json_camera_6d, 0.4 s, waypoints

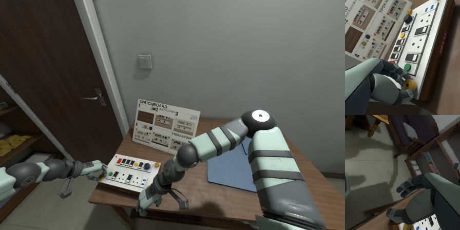R -80 346 431, 0 82 58, -93 22 -30, 35, tips 13 16 105, 20 63 106, 5 63 105, -8 34 55. L -347 295 555, -1 81 59, -67 44 -60, 16, tips 13 -25 104, 21 -55 105, 5 -53 105, -9 -36 47. Base. Camera 1413, 0 -81 -59
{"right": {"position": [-0.080, 0.346, 0.431], "rotation": [0.375, 0.536, -0.756, -0.927, 0.219, -0.305], "gripper": 0.035, "thumb": [0.013, 0.016, 0.105], "index": [0.020, 0.063, 0.106], "middle": [0.005, 0.063, 0.105], "ring": [-0.008, 0.034, 0.055]}, "left": {"position": [-0.347, 0.295, 0.555], "rotation": [0.740, 0.401, -0.540, -0.672, 0.435, -0.599], "gripper": 0.016, "thumb": [0.013, -0.025, 0.104], "index": [0.021, -0.055, 0.105], "middle": [0.005, -0.053, 0.105], "ring": [-0.009, -0.036, 0.047]}, "base": [0.000, 0.000, 0.000]}

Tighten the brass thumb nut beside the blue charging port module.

{"right": {"position": [-0.079, 0.346, 0.431], "rotation": [0.375, 0.535, -0.757, -0.927, 0.218, -0.305], "gripper": 0.035, "thumb": [0.013, 0.016, 0.105], "index": [0.020, 0.063, 0.106], "middle": [0.005, 0.063, 0.105], "ring": [-0.008, 0.034, 0.055]}, "left": {"position": [-0.346, 0.295, 0.555], "rotation": [-0.033, 0.593, -0.804, -0.999, -0.022, 0.024], "gripper": 0.001, "thumb": [0.014, -0.040, 0.099], "index": [0.019, -0.046, 0.102], "middle": [0.005, -0.047, 0.103], "ring": [-0.009, -0.036, 0.047]}, "base": [0.000, 0.000, 0.000]}
